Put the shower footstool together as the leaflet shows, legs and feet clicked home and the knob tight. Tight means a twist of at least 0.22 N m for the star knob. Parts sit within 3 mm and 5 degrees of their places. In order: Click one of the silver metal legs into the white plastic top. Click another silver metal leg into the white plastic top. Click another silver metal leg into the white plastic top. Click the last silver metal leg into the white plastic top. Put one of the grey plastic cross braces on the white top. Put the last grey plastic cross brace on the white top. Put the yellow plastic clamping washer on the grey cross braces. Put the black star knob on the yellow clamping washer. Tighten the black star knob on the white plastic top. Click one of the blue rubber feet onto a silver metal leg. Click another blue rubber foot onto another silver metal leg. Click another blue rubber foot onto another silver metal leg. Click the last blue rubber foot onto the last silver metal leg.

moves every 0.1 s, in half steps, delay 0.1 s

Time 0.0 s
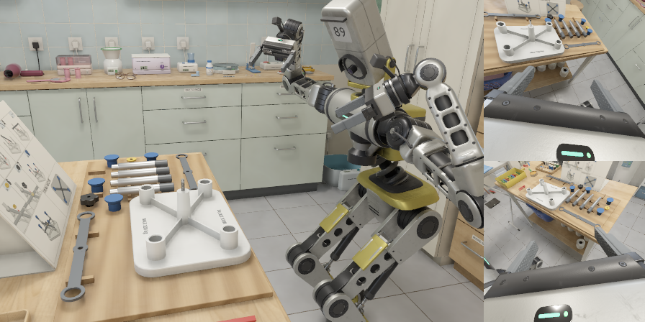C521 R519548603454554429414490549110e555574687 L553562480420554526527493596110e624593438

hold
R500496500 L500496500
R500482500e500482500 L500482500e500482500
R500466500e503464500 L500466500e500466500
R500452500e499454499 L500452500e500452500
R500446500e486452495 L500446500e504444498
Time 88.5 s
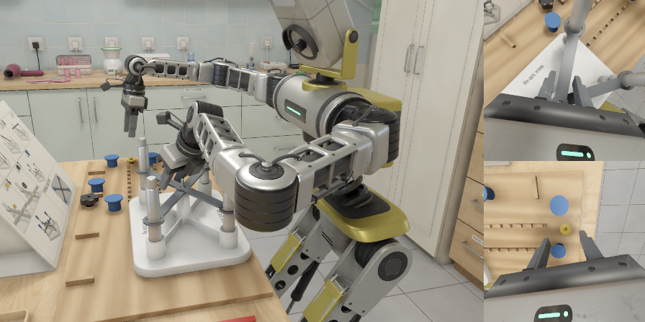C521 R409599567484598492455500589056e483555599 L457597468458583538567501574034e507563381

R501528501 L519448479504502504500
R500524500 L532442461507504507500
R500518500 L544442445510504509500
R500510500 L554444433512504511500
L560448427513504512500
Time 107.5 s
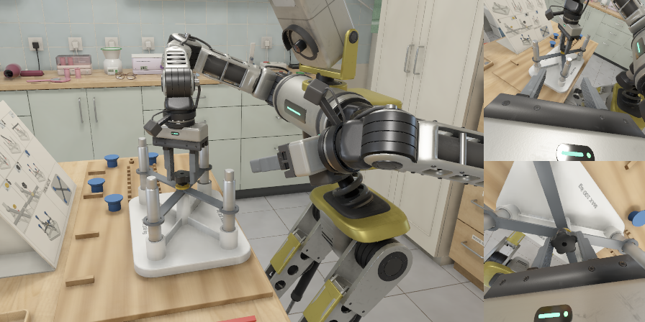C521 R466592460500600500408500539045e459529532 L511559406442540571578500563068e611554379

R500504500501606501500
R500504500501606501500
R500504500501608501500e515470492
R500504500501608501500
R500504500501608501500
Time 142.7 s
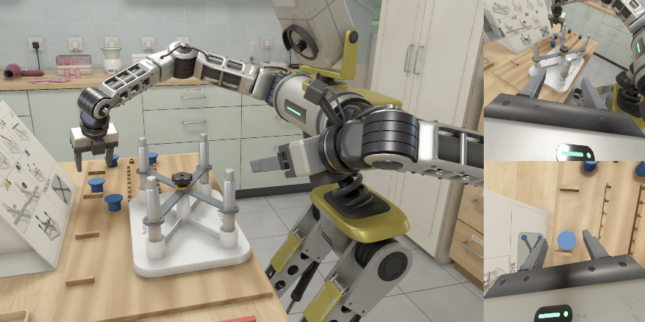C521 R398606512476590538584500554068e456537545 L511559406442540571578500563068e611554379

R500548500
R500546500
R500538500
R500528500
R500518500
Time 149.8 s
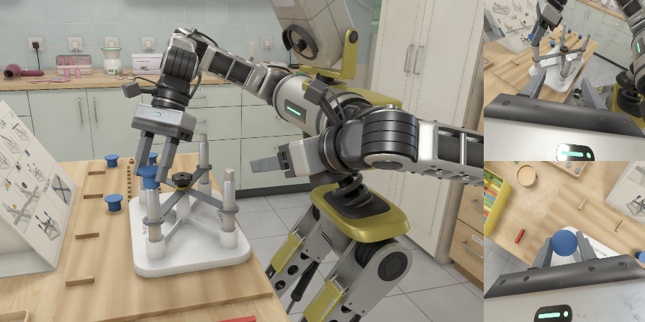C521 R456576423476589462415500553044e464526516 L511559406442540571578500563068e611554379

R500522500
R500526500
R500528500
R500524500
R500518500
R500508500
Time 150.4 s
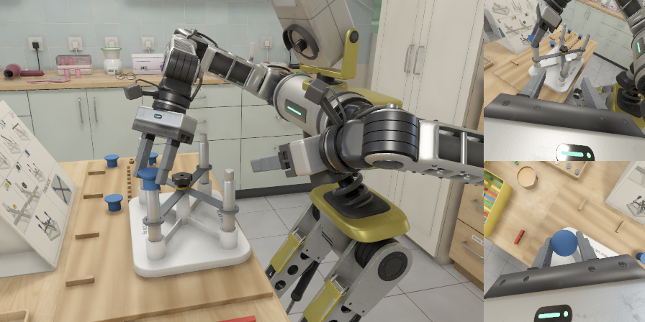C521 R456577424475589461415499553044e463526517 L511559406442540571578500563068e611554379

R500500500
R500494500
R500492500
hold
hold
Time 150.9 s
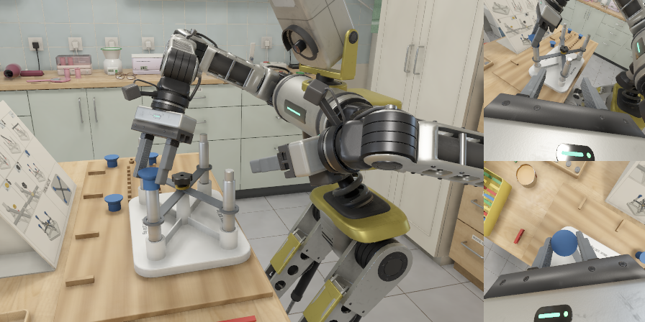C521 R456577424476589462415500553044e463526516 L511559406442540571578500563068e611554379

R500496500
R501500499500500500524
hold
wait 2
R500500503
R500486503500498500500
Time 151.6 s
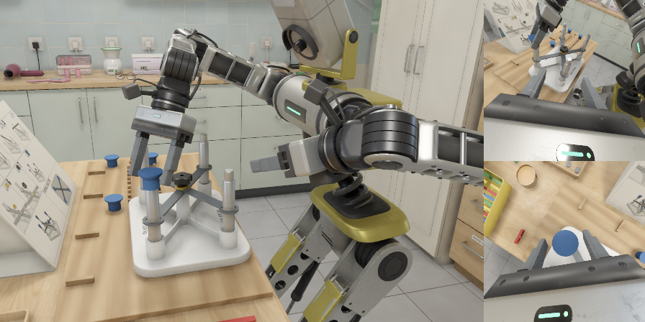C521 R456576423476589462415500553068e463526516 L511559406442540571578500563068e611554379

R497470503500496500496
R493462510499492499500
R488464519499484499500
R479476532497476500500
R474486541497468500500
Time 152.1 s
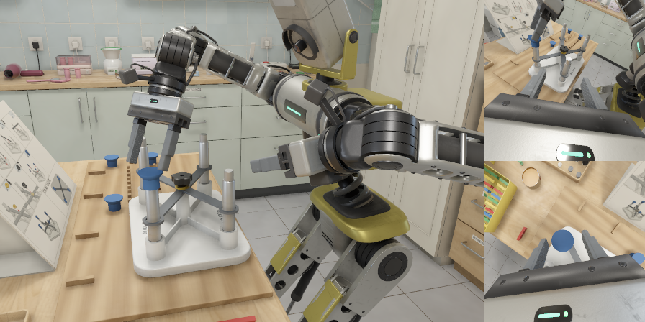C521 R454569426479589460412500547064e463525520 L511559406442540571578500563068e611554379

R470492548499464499500
R470492548499462499500
R472488540496462499500
R475478531496462499500
R480466517497460500500
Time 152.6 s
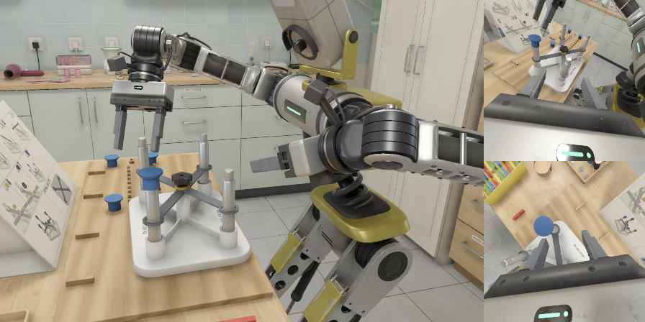C521 R447566437493588453401502517064e458531534 L511559406442540571578500563068e611554379

R482454502497460500500
R484446494499460499500
R485442489499460499500
R487440488497460500500
R485444489497462500500
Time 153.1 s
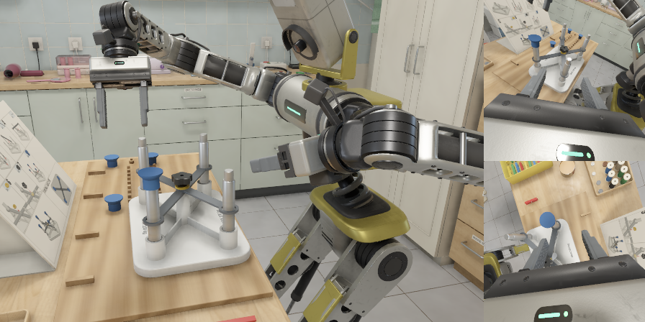C521 R442553438512587452402503480064e458532528 L511559406442540571578500563068e611554379

R483456498497464500500
R484476509497466500500
R482508527497470500500
R477538541497474500500
R472564558497478500500
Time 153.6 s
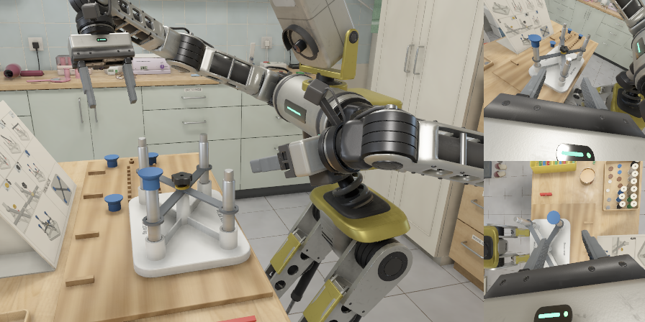C521 R438545440528586456414502450064e462529516 L511559406442540571578500563068e611554379

R472580567497480500500
R473588569499482499500
R474588568499482499500
R474588568500480500500
R474588571500480500500
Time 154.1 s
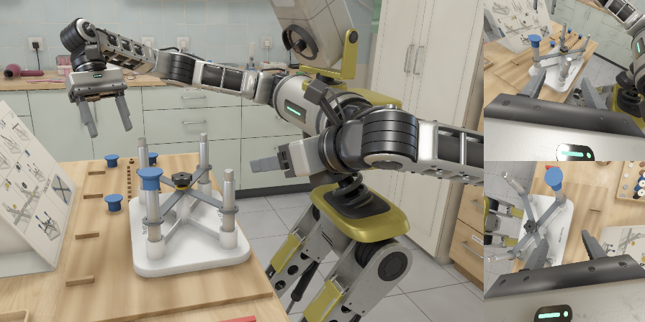C521 R431566456536584460425501434064e455543531 L511559406442540571578500563068e611554379

R473588569500480500500
R473588569499482499500
R474588568499482499500
R475586564500482500500
R480576552500486500500
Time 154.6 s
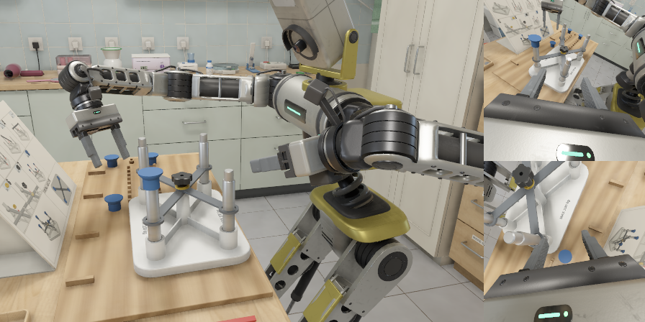C521 R424589475543584466437500422064e453555541 L511559406442540571578500563068e611554379

R487562539500490500500
R493544523500494500500
R496526510
R497512503
hold
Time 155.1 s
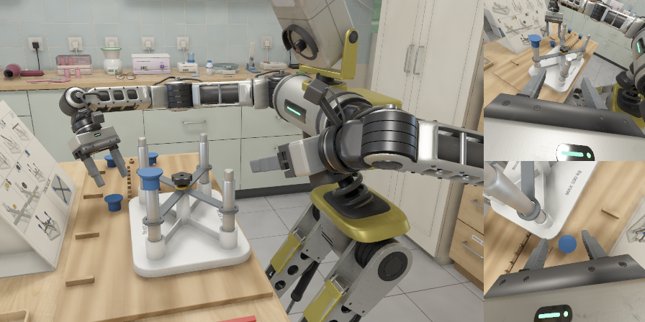C521 R420604484546584470444500417064e453562543 L511559406442540571578500563068e611554379

hold
hold
R501514499
R501530499
R500544500
R500546500
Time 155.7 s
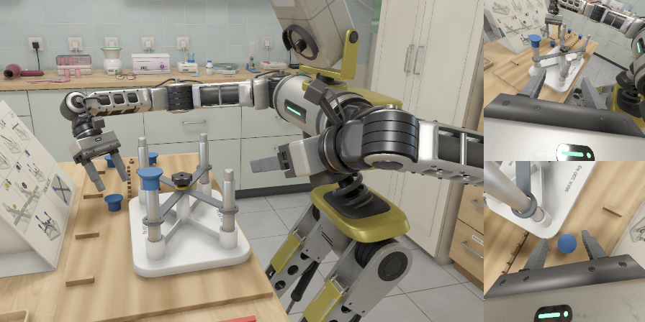C521 R420607484546584470444500417064e453563543 L511559406442540571578500563068e611554379

R501546501
R500538500
R500528500
R500518500
R500510500
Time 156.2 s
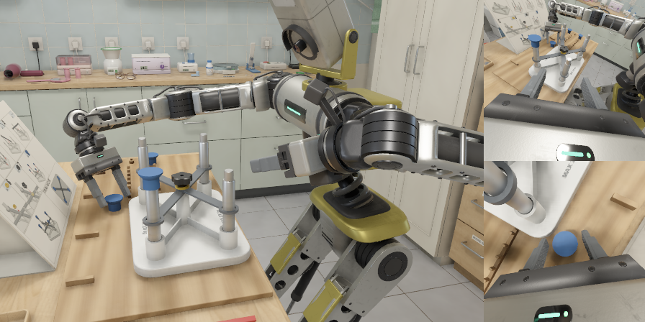C521 R420618484546584470444500417064e454568542 L511559406442540571578500563068e611554379

R500504500
hold
R500500500500500500475
hold
hold
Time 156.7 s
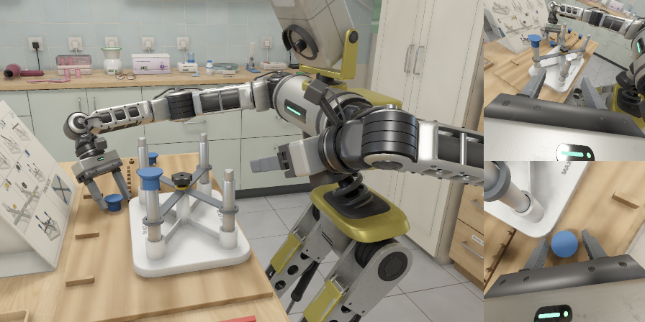C521 R420619484546584470444500417062e454569542 L511559406442540571578500563068e611554379

hold
hold
hold
R500488500e499486504
R500474500
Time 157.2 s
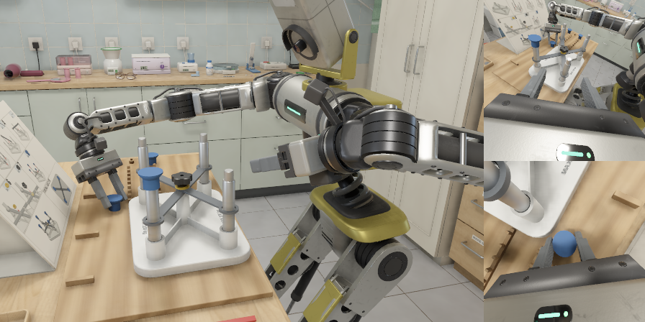C521 R420619484546584470444500417041e454569542 L511559406442540571578500563068e611554379

R501456499
R504442493
R506426484500502500500
R507414477500504500500
R511406470500506500500
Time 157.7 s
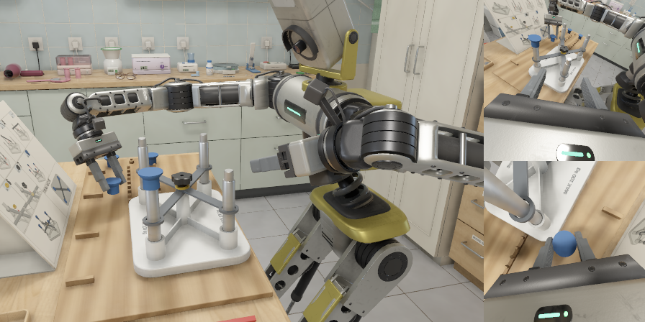C521 R421604482545584469443500418041e453562543 L511559406442540571578500563068e611555379

R515402462500508500500
R518402459500508500500
R518402459500508500500
R519404458499508499500
R523410459500508500500
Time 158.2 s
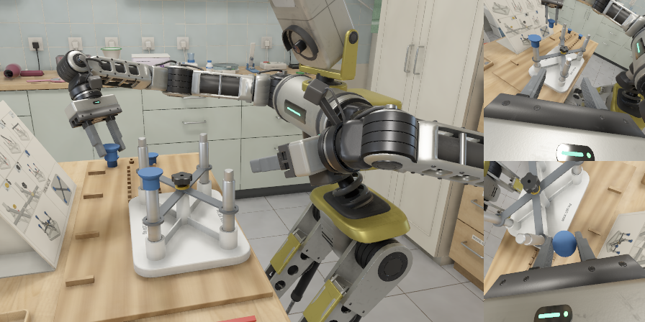C521 R425578472542584466438500422041e453550539 L511559406442540571578500563068e611555379

R535424458500508500500
R549440460500508500500
R566464462499510499500
R582480463499512499500
R593492462500512500500
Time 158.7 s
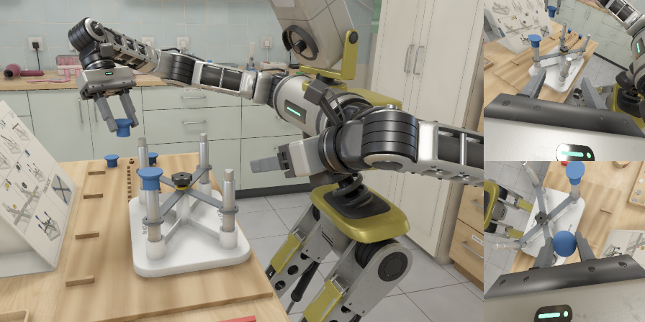C521 R438563461540584462431500427041e454542536 L511559406442540571578500563068e611555379

R598496462500510500500e501494520
R600498463499510499500e502490515
R597500464499512499500
R595502459500512497500
R595502454501512499500
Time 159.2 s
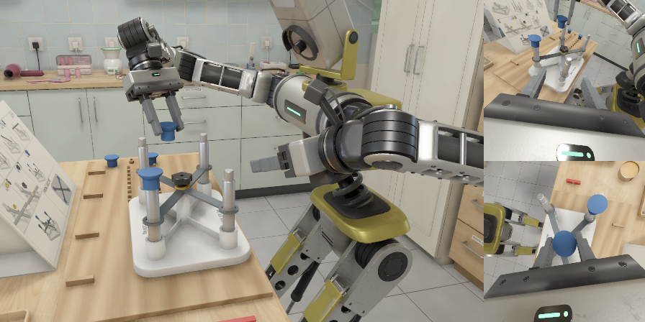C521 R464562451535584458424500435041e455541541 L511559406442540571578500563068e611555379

R594502450500514500500
R589504446499514499500
R579510447499512499500
R568516454500512500500
R552520466500508500500
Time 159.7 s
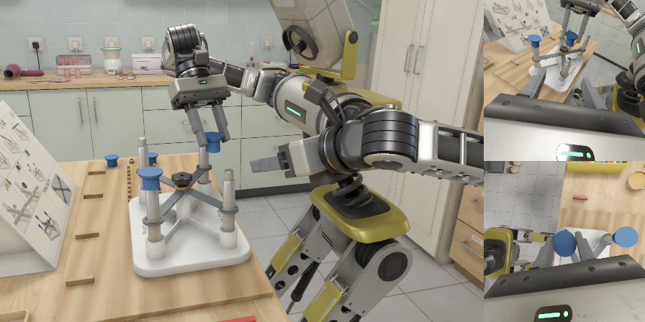C521 R488563438531584455417501445041e456536532 L511559406442540571578500563068e611555379

R534520477500506500500
R516518488
R504514496
hold
hold
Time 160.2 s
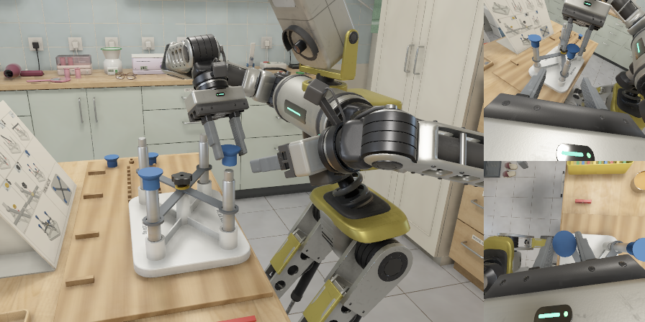C521 R494568433529584454415501448041e457535527 L511559406442540571578500563068e611555379

R500500500
hold
R500502500
R500506500499500499500
R500510500
R499512501
R499516501
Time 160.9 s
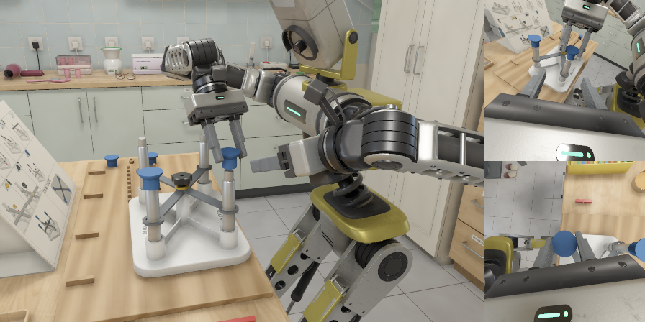C521 R494570433529583453415501448042e457536527 L511559406442540571578500563068e611555379

R500520500
R500522500
R500518500499500499505
R500514500
R500508500
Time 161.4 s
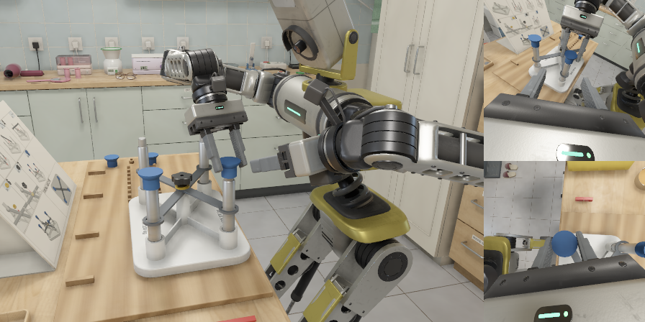C521 R494574434530583453415501448044e456539528 L511559406442540571578500563068e611555379

hold
hold
R500500500500500500490
hold
R500502500
R500510500
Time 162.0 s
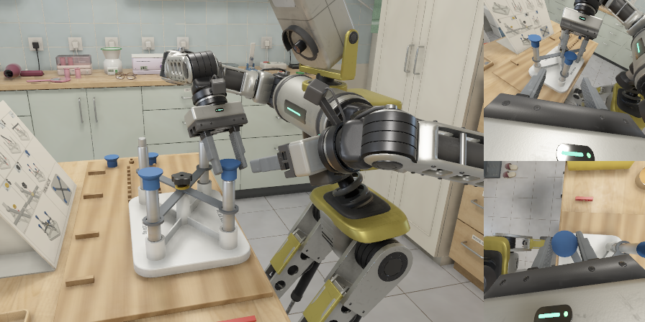C521 R494575434530583453415501448044e456539528 L511559406442540571578500563068e611555379

R500518500
R500522500
R500526500501500501500
R500526500
hold
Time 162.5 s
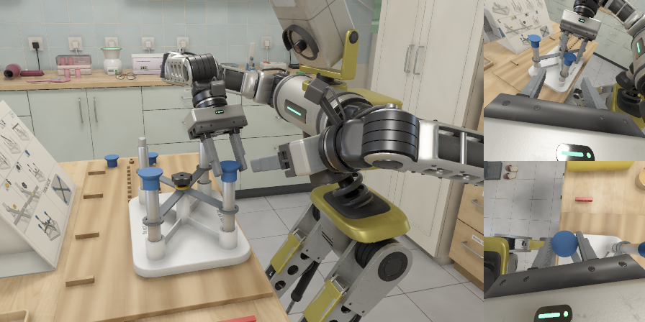C521 R494576433530582451415500448044e456540528 L511559406442540571578500563068e611554379

R500518500
R500508500
R500500500
R500494500
R500492500
hold
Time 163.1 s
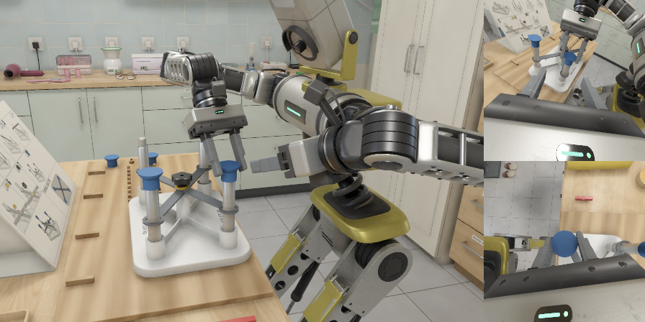C521 R494576433529583453415500448044e456540528 L511559406442540571578500563068e611555379

hold
R500496500
R500500500500500500524
R501500501
hold
R499504501
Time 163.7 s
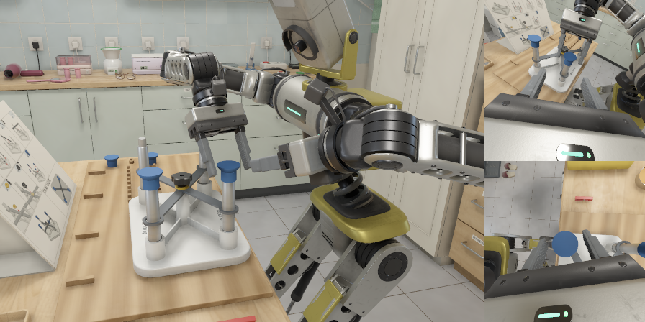C521 R494576433529583452415500448068e456540528 L511559406442540571578500563068e611555379

R500500500
R499486501
R499472504500502500500e505478507
R492466515500508500500
R484466526501514499500
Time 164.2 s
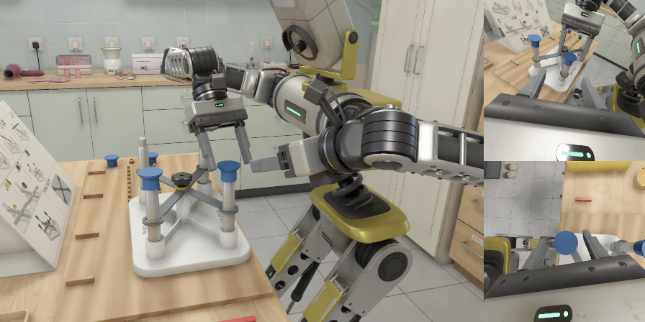C521 R494572434529583452414500449068e456538528 L511559406442540571578500563068e611555379

R475476542501522499500
R468486557503530500500
R463494566504536498500
R460498569503538497500
R459502570503538497500
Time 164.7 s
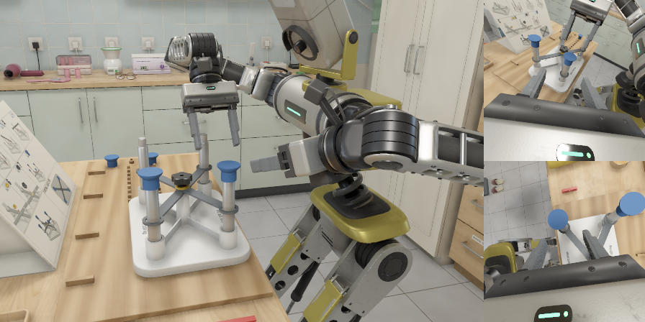C521 R486567448517584448404502473068e457533543 L511559406442540571578500563068e611555379

R460502572504538498500
R460500572504538498500
R460500572503538500500
R459504573504538498500
R460508574504538498500e532502572
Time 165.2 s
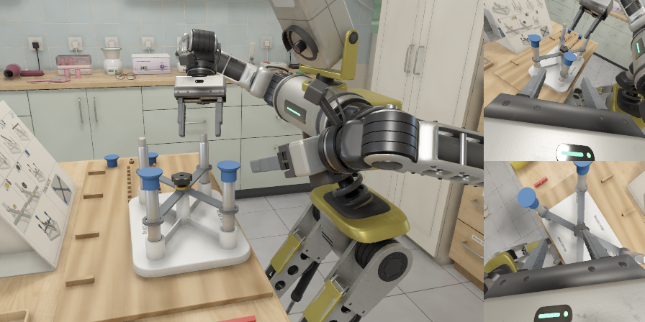C521 R475567467499585447400504508068e462532564 L511559406442540571578500563068e611555379

R459512573503538497500e535506569
R462514573503538497500
R460518574504538498500
R460520574504538498500
R460520574504538498500
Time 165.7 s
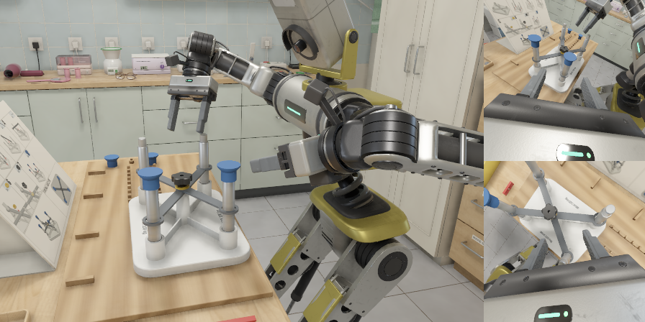C521 R464571487483586452409506542068e471536583 L511559406442540571578500563068e611554379

R460518574504538498500
R460518574504538498500
R459520576504538498500
R460520577503538500500
R462518576503538500500
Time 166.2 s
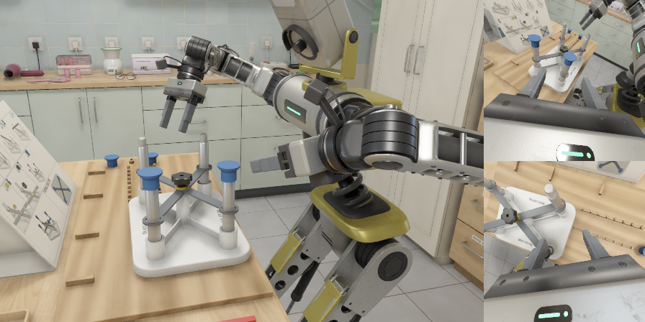C521 R453576507469588463430506571068e481543596 L511559406442540571578500563068e611554379

R462520576503538497500
R462522576503538497500
R463524577504538498500
R463528577504538498500
R462532576504538498500
